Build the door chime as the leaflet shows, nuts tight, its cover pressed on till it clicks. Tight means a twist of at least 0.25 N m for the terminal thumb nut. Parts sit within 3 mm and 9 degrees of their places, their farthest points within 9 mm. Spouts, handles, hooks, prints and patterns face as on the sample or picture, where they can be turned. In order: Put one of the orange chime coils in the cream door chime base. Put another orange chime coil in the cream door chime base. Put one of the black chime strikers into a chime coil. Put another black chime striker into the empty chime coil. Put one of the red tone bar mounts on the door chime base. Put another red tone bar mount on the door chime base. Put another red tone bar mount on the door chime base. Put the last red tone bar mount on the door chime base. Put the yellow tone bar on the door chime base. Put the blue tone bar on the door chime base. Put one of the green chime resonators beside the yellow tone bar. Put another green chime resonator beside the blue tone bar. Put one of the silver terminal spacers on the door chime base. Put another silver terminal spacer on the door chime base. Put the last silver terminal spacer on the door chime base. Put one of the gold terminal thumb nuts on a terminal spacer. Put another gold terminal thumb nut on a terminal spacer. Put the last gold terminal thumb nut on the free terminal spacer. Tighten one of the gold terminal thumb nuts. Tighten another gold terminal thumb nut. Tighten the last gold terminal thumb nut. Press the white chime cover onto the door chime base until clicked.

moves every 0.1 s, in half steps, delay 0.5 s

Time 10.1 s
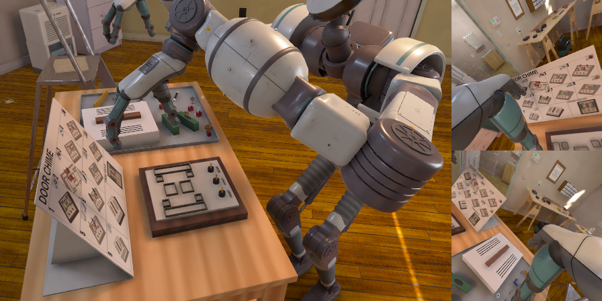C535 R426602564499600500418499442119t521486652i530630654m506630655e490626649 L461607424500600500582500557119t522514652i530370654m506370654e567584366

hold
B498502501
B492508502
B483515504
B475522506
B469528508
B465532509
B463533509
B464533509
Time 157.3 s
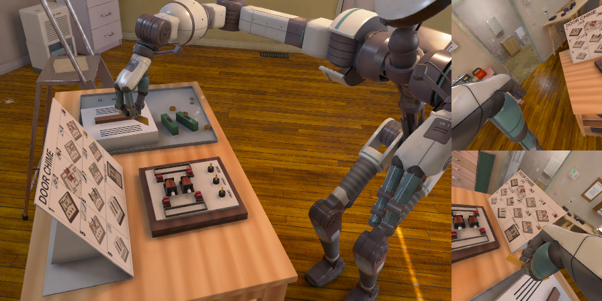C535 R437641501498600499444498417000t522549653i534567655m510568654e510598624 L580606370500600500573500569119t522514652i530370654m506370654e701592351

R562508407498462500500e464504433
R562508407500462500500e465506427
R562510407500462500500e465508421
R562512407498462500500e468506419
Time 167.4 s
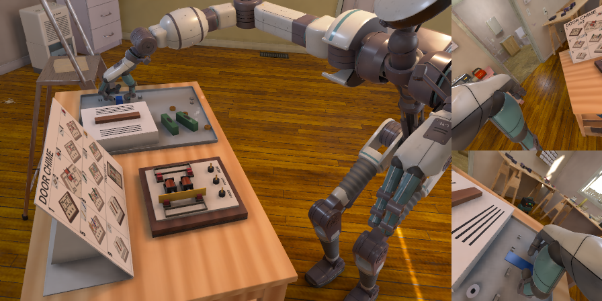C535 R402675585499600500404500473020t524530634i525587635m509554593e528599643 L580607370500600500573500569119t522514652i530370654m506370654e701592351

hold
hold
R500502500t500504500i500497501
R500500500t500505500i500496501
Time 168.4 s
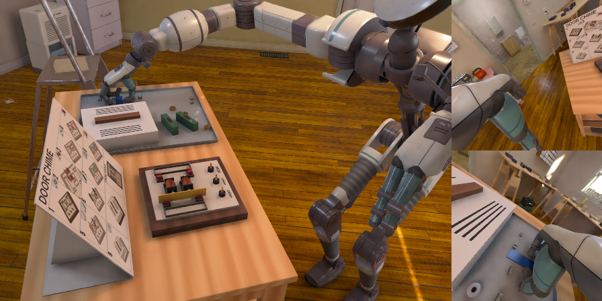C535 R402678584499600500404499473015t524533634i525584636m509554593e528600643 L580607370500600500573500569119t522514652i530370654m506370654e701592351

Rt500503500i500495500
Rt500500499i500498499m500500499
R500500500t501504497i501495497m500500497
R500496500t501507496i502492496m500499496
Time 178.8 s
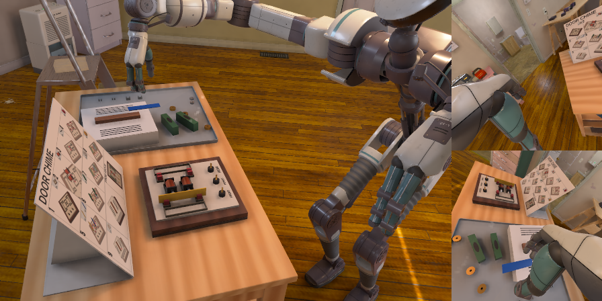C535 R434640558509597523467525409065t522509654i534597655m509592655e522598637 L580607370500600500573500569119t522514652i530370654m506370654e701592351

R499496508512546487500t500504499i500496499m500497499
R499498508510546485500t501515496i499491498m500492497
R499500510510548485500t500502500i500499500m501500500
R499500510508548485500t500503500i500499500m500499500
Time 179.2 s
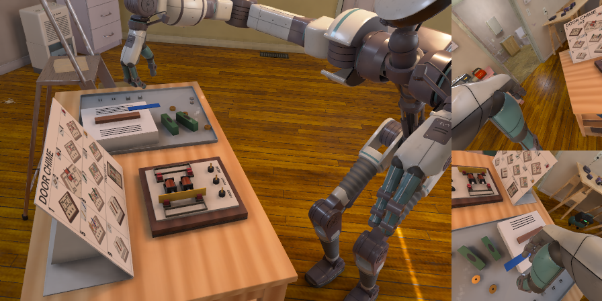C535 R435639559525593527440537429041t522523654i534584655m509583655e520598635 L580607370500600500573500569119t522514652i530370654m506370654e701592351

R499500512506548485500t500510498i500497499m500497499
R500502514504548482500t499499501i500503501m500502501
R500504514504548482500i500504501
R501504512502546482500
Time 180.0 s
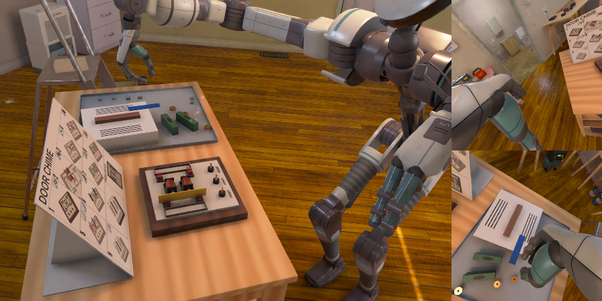C535 R436638563559580507421559487014t522542651i533576654m509576653e515600630 L580607370500600500573500569119t522514652i530370654m506370654e702592351

R504510515494548485500
R504510515492548485500
R506512517492548485500
R506516515490548487500
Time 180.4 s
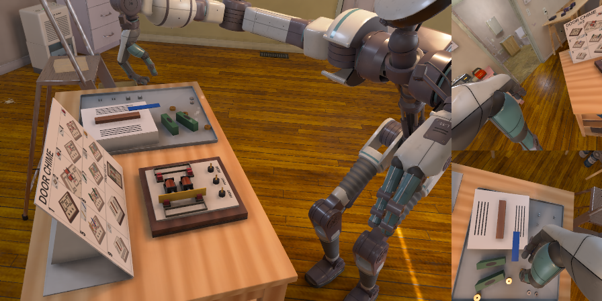C535 R437638564567572485429569514025t521535653i533581655m509581655e515600630 L580607370500600500573500569119t522514652i530370654m506370654e702592351

R508518515487548488500e538494535
R508520515487548488500
R510526515487548490500
R508534513487546492500
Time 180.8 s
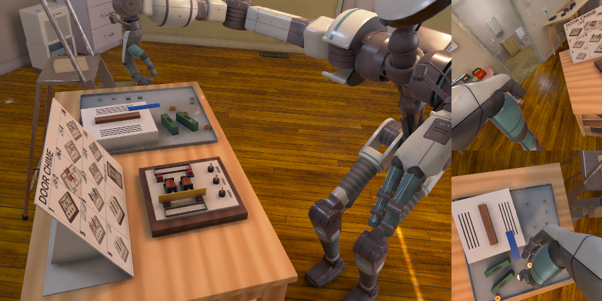C535 R438640566565563458446578533026t521535654i533581655m509581655e518599634 L580607370500600500573500569119t522514652i530370654m506370654e702592351

R509556511489538495500
R507568507490528497500
R503568504
R500554502e501522504
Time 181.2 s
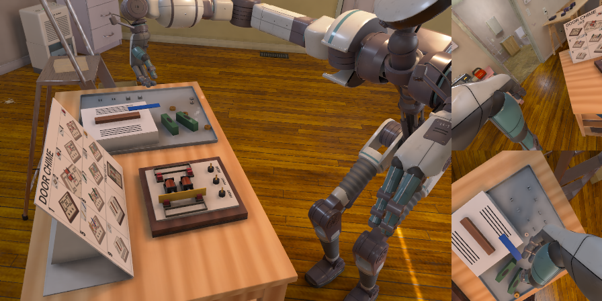C535 R439644568551552432468585541026t521535654i533581655m509581655e526598641 L580607370500600500573500569119t522514652i530370654m506370654e701593351

R498530500500500500500e498532502
R500512500e500524502
hold
hold
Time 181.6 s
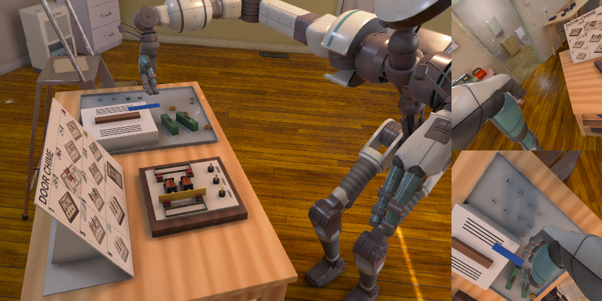C535 R440653570532544416483590540026t521535654i533581655m509581655e534594647 L580606370500600500573500569119t522514652i530370654m506370654e701592351

hold
R497508492
R496516485
R498518480
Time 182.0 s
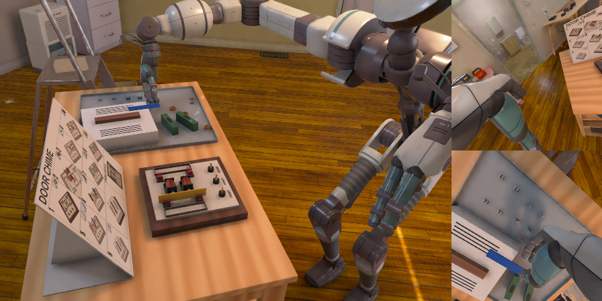C535 R439660570531543415484590540026t521535654i533581655m509581655e535598648 L580606370500600500573500569119t522514652i530370654m506370654e701592351

R503512476
R505508474
R507506477
R507504479500500498500
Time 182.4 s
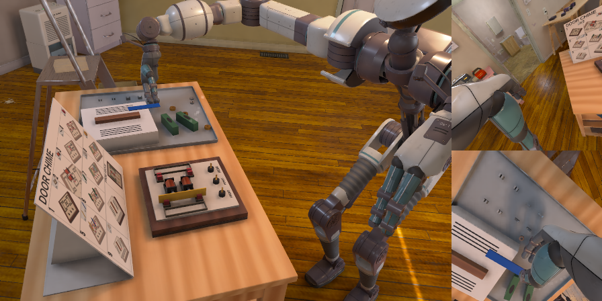C535 R439661570531543415484590540026t521535654i533581655m509581655e534598647 L580607370500600500573500569119t522514652i530370654m506370654e701592351

R506502481
R503502488
R500502496
hold
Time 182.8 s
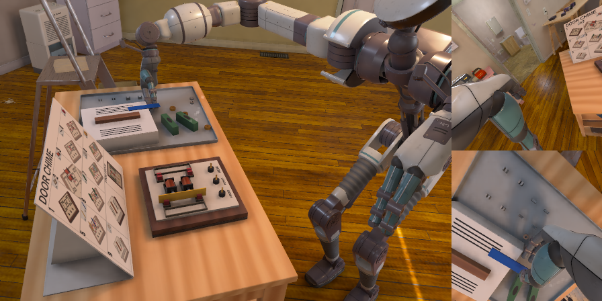C535 R440664565531543415484590540026t521535654i533581655m509581655e533599646 L580607370500600500573500569119t522514652i530370654m506370654e701592351

hold
Rt500505500i500496500m500496500
Rt500506500i500494500m500495500
Rt500506500m500495500
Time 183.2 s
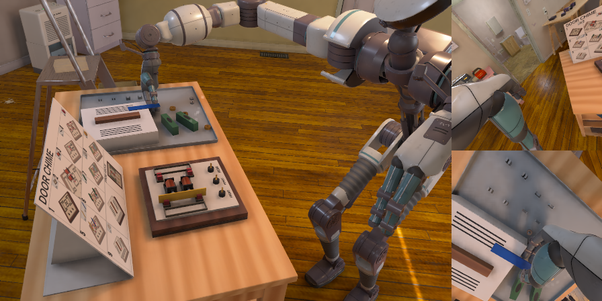C535 R441665561531543415485590540026t521535654i533581655m509581655e532599646 L580607370500600500573500569119t522514652i530370654m506370654e701592351

Rt500506500i500494500m500495500
Rt500505500i500494500m500495500
Rt500505500i500494500m500495500
Rt500505500i500494500m500495500
Rt500506500i500494500m500495500
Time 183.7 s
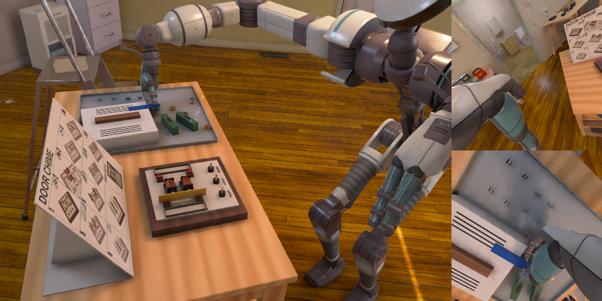C535 R441665561531543415485590540018t521539654i533577655m509578655e532599646 L580607370500600500573500569119t522514652i530370654m506370654e701592351

Rt500500499i500495500m500494500
Rt500503499i500498499m500499499
Rt501510497i499496498m499497498
Rt502519494i498494497m499496497
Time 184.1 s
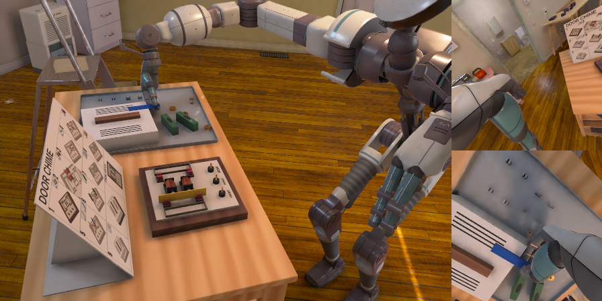C535 R441665561531543415485590540006t521545654i534570655m509572655e532599646 L580607370500600500573500569119t522514652i530370654m506370654e701592351

Rt502522492i498491496m499492496
R500500500t503520493
hold
Ri498492497
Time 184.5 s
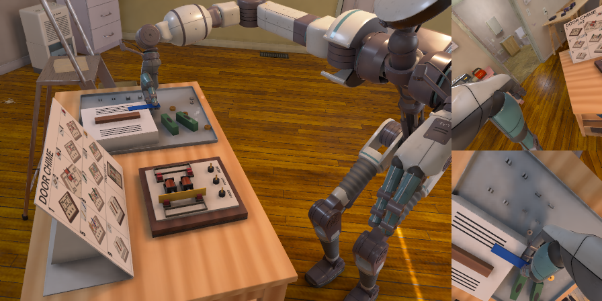C535 R441665561531543415485590540001t521545654i534567655m509568655e532599646 L580607370500600500573500569119t522514652i530370654m506370654e701592351

hold
hold
R500500500
hold
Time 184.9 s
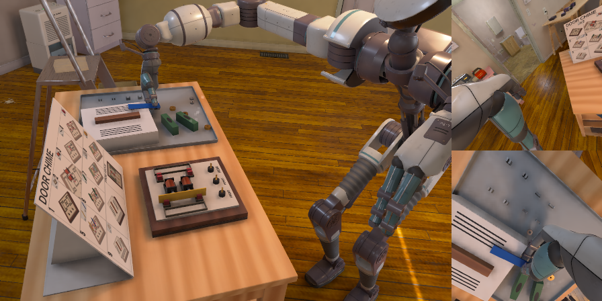C535 R441665561531543415485590540000t521549653i534565654m509568654e532599646 L580607370500600500573500569119t522514652i530370654m506370654e701592351

R500498500
R500496500
R500496500
R500496500
R500496500
hold
R500498500
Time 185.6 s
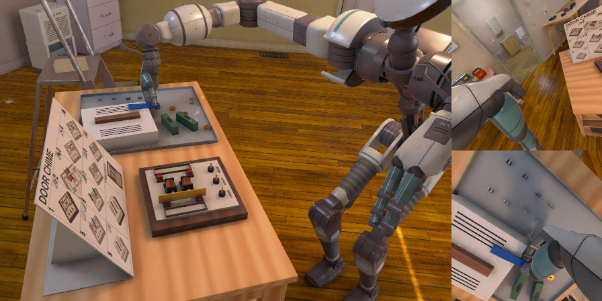C535 R441665561531543415485590540000t521549653i533566654m509568654e532599646 L580607370500600500573500569119t522514652i530370654m506370654e701592351

hold
hold
hold
hold
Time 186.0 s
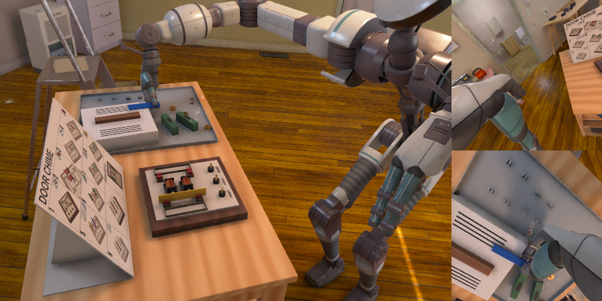C535 R441664561531543415485590540000t521549653i533566654m509568654e532599646 L580607370500600500573500569119t522514652i530370654m506370654e701592351

hold
R500492500
R500486500
R500478500
R500474498
R500472498
R500476500
R500484500
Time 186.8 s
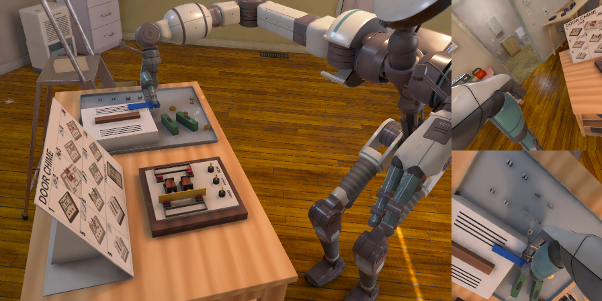C535 R441663561531543415485590540000t521549653i533566654m509568654e532599646 L580607370500600500573500569119t522514652i530370654m506370654e701592351

R500494500500500500500
hold
hold
R499492506506494503500
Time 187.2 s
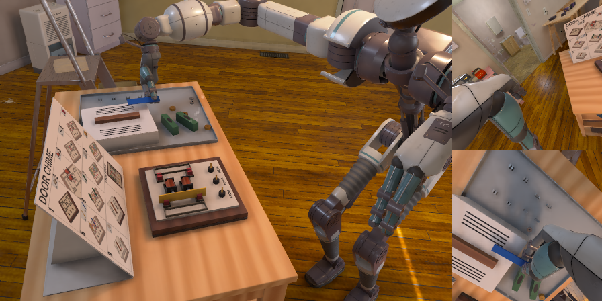C535 R441657561531543415485590540000t521549653i533566654m509568654e532598646 L580607370500600500573500569119t522514652i530370654m506370654e701592351

R498484514513486506500
R497482522519480508500
R499486528523476511500
R498490530523472513500
R499492528523472513500
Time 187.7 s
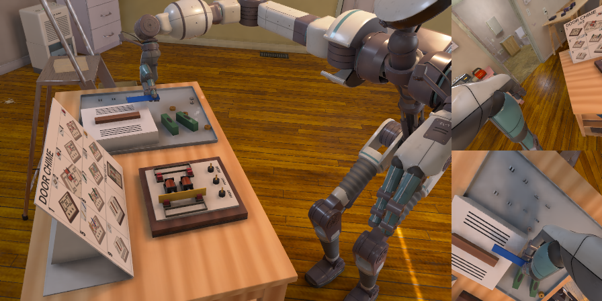C535 R441656561531543415485590540000t521549653i533566654m509568654e533598646 L580607370500600500573500569119t522514652i530370654m506370654e701592351

R499494526522472515500
R501494526522472517500
R501496528520472519500
R502498531520474519500
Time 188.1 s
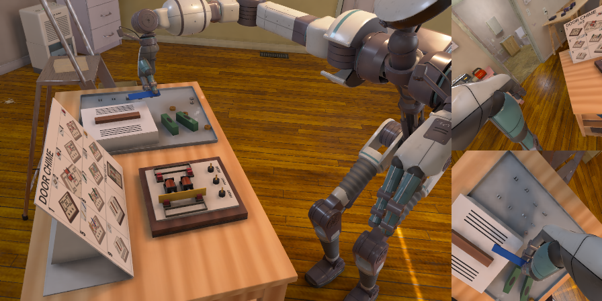C535 R441654566539555426474583549000t521549653i533566654m509568654e531598645 L580607370500600500573500569119t522514652i530370654m506370654e701592351

R503498529518474518500
R503498529518474520500e518502514
R503500529516472520500
R505502529515472522500
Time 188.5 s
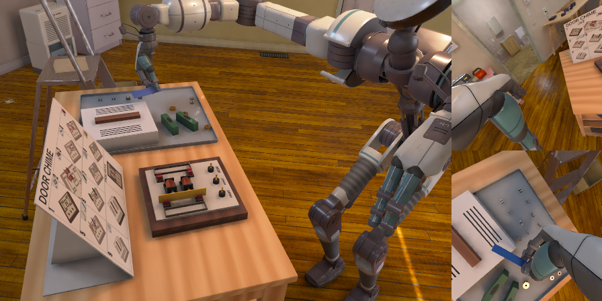C535 R441653572545570445455571554000t521549653i533566654m509568654e530598644 L580607370500600500573500569119t522514652i530370654m506370654e701592351

R505502529513474524500t502519493
R505504529513474524500
R505504529511474524500e539500525
R505506529509474523500e547498528
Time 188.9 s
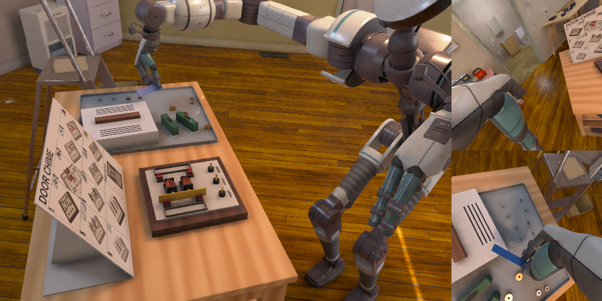C535 R441653579543583464436556552000t521549653i533566654m509568654e533597647 L580607370500600500573500569119t522514652i530370654m506370654e701592351

R504508531507474525500e555496531
R508514533509474525500e557492529
R506514533507474527500
R506518533505472527500
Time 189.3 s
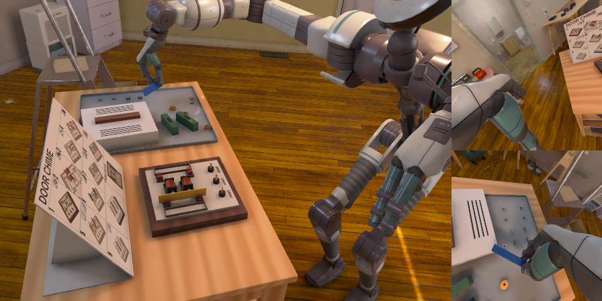C535 R441654586534592482418539543000t521549653i533566654m509568654e540596651 L580606370500600500573500569119t522514652i530370654m506370654e701593351

R506520533503472527500
R506526531501474526500
R507536527500480520500
R506540519500486514500e535504512
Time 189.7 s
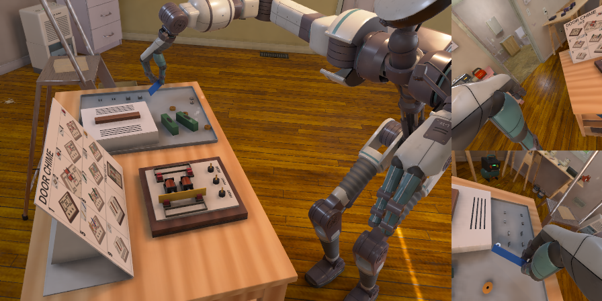C535 R442656593520598494406520528000t521549653i533566654m509568654e551595657 L580607370500600500573500569119t522514652i530370654m506370654e701592351

R501538510499492508500e517508506
R500530504
R500518502
hold
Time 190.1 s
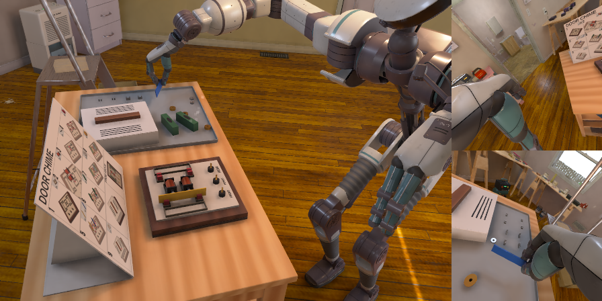C535 R442661600501600500400501508000t521549653i533566654m509568654e564593663 L580607370500600500573500569119t522514652i530370654m506370654e701592351

hold
hold
hold
R500506500498502502500
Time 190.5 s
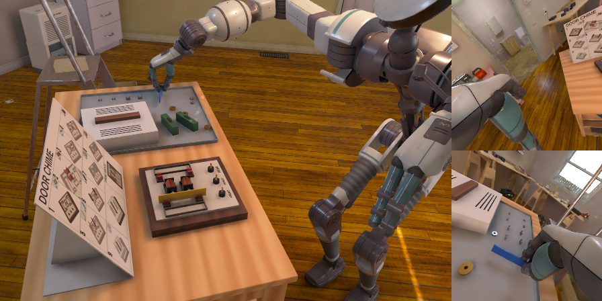C535 R442668603494600500400494501000t521549653i533566654m509568654e568594664 L580607370500600500573500569119t522514652i530370654m506370654e701592351

R500512500496502501500
R500514500t501519493m499494498
R500512500
R500510500
R500508500
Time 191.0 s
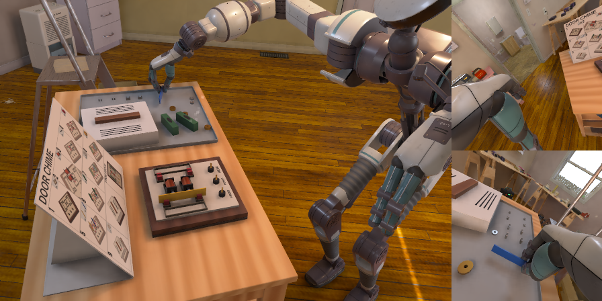C535 R442669603494600499400494502000t521549653i533566654m509568654e568594664 L580607370500600500573500569119t522514652i530370654m506370654e701592351

hold
hold
Rt501514495i499493497m500495498
Rt500505498i500498499m500498499
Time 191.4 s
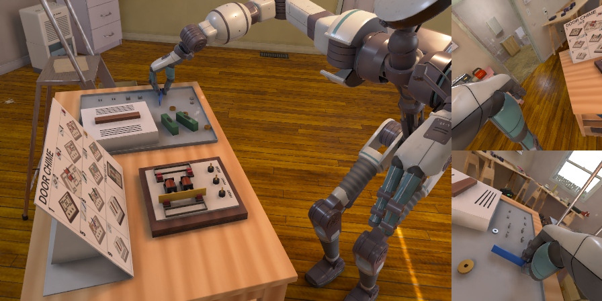C535 R442672603494600498400494502000t521549653i533566654m508568654e568594664 L580607370500600500573500569119t522514652i530370654m506370654e701592351

Rt500499500i500501500m500501500
hold
Ri500501500m500501500
Rt500499500i500501500m500501500
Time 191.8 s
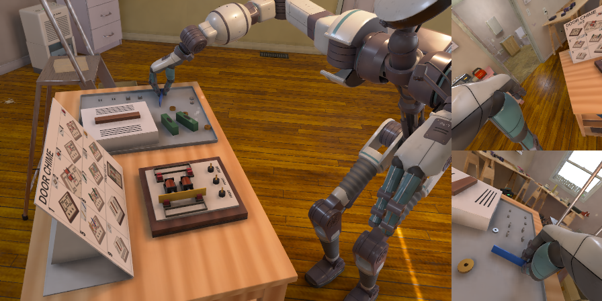C535 R442673603494600498400494502000t521549653i533566654m508568654e568594664 L580607370500600500573500569119t522514652i530370654m506370654e701592351

Rt500497500i500503500m500503500
Rt500494500i500507500m500506500
Rt501495500i500506500
Rt501497500m500502500
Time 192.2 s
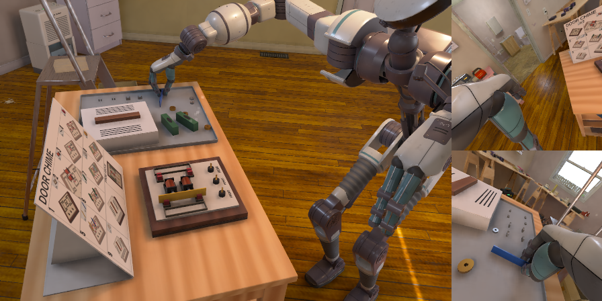C535 R442673603494600498400494502001t520547653i534567655m509569654e568594664 L580607370500600500573500569119t522514652i530370654m506370654e701592351

Ri500501500
hold
hold
hold
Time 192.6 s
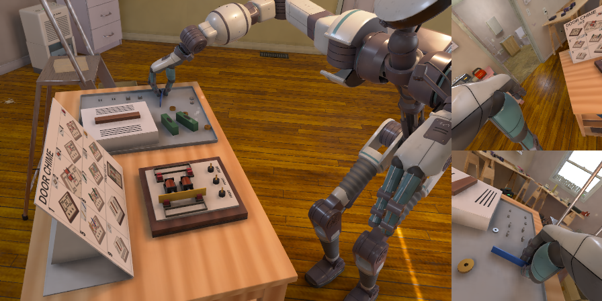C535 R442673603494600498400494502009t520543653i534572654m509573654e568594664 L580607370500600500573500569119t522514652i530370654m506370654e701592351

R499498492
R500496482502498498500
R499494474502496496500
R500492470503494494500
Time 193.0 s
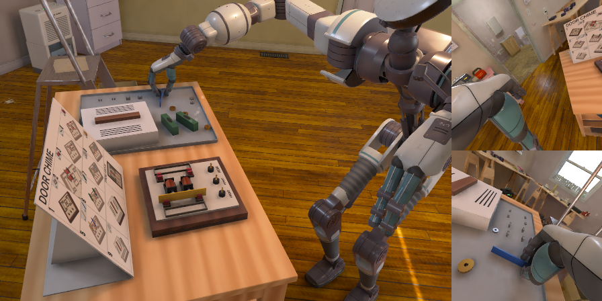C535 R442673603494600498400494502012t521541653i534574654m509574654e568594664 L580607370500600500573500569119t522514652i530370654m506370654e701592351

R499492472503494494500
R501494474502496496500
R500496480500498496500
R500496484500498496500
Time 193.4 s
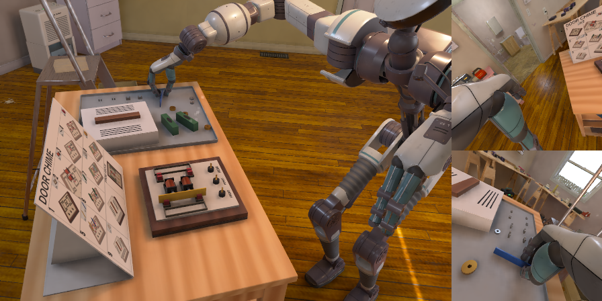C535 R442672601495600499400495501012t521541653i534574654m509574654e567594664 L580606370500600500573500569119t522514652i530370654m506370654e701592351

hold
hold
hold
hold
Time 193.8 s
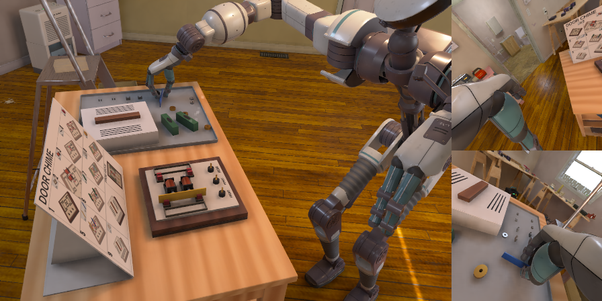C535 R443671595498600500400498498012t521541653i534574654m509574654e563594662 L580607370500600500573500569119t522514652i530370654m506370654e701592351

hold
hold
Rt500503500i500498500m501498500
Rt500505500i500496500m501496500
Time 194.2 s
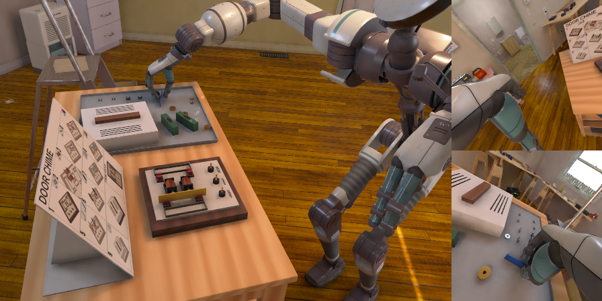C535 R443670593499600500400499497012t521541653i534574654m509574654e561594662 L580607370500600500573500569119t522514652i530370654m506370654e701592351

Rt500505500i500495500m500496500
Rt500505500i500495500m500495500
Rt500505500i500495500m500495500
R500500498t500505500i500495500m500495500
